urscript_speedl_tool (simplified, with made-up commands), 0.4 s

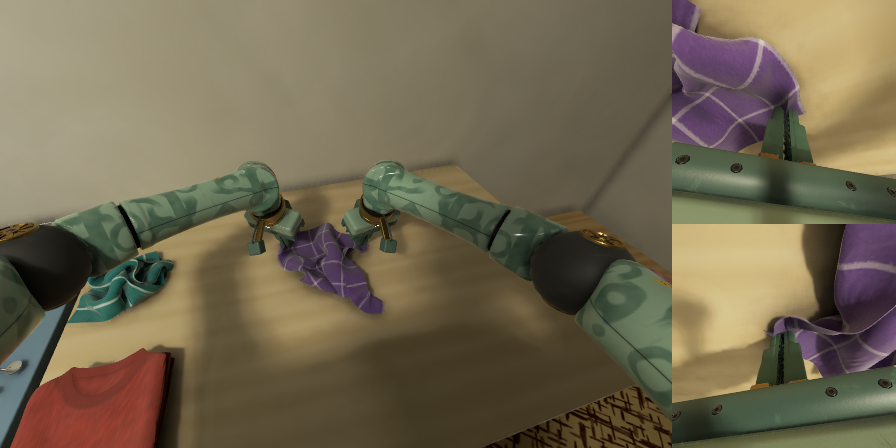R 59 486 483, -14 95 28, -89 0 -46, 3. L -116 486 479, 12 95 29, -92 0 40, 4. Base. Head 0 42. Camera 1281, 0 67 74, 100 0 0

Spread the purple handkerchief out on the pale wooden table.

right: speedl(in_tool([-0.001, 0.001, -0.004, -0.01, 0.01, 0.01]), a=5)
right: rq_move(255)
left: speedl(in_tool([0.000, -0.001, 0.000, 0.01, 0.00, 0.00]), a=5)
left: rq_move(255)
set_base([0.000, 0.000, 0.000])
set_head([0.00, 0.00])
